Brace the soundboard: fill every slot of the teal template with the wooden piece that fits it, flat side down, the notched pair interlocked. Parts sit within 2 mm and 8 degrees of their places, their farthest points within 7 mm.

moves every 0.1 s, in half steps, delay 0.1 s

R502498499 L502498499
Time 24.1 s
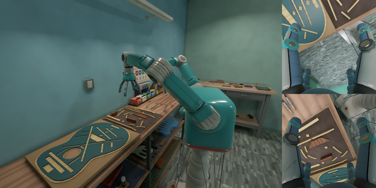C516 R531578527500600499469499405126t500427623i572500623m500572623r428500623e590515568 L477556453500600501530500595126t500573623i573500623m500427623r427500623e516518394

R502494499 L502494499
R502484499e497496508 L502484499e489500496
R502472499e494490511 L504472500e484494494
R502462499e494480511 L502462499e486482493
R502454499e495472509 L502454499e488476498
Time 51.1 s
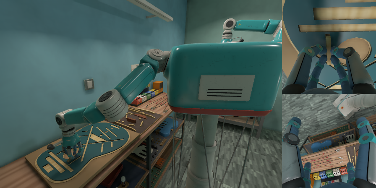C516 R644508489499600499401499515126t500427623i572500623m500572623r428500623e704468451 L406624389500600500402500482012t500512624i514500623m500487623r487500623e469545362

L502510497510502490500
L501512498508502493500
L502510501
L502508501
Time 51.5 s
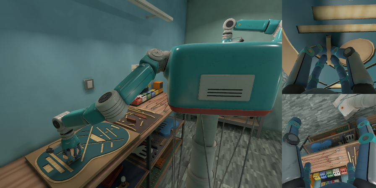C516 R644508489499600499401499515126t500427623i572500623m500572623r428500623e704468451 L407626389505600505402505483012t500512624i514500623m500487623r487500623e468546364

L501504498
L500500497501500498500
hold
L498498499500500500500
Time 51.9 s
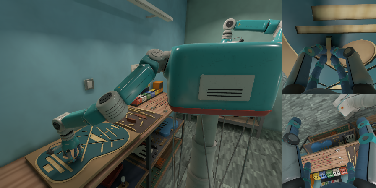C516 R644508489499600499401499515126t500427623i572500623m500572623r428500623e704468451 L407627389505600506402506483012t500512624i514500623m500487623r487500623e468547364

L498498499499500502500
L500500500495500504500
L502502501491500506500
L502502501492500507500
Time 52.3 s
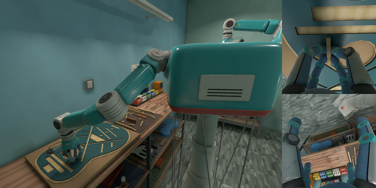C516 R644508489499600499401499515126t500427623i572500623m500572623r428500623e704468451 L407628389503600503402504483012t500512624i514500623m500487623r487500623e468547364

L502500501495500504500
hold
hold
hold
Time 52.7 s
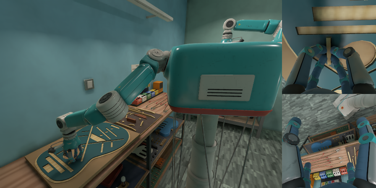C516 R644508489499600499401499515126t500427623i572500623m500572623r428500623e704468451 L407628389501600500402501483012t500512624i514500623m500487623r487500623e468547364

hold
hold
L499498502
hold
hold
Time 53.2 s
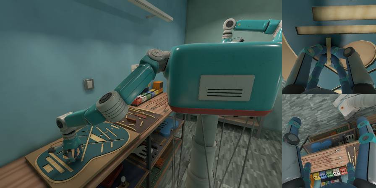C516 R644508489499600499401499515126t500427623i572500623m500572623r428500623e704468451 L407628389501600500402501483012t500512624i514500623m500487623r487500623e468547364

hold
L500496500t500498499i498500499m500502499r501500499
Lt500501500i499500500m500501500r501500500
Lt500502500i502500500m500498500r498500500
L500496500t500503500i503500500m500497500r497500500
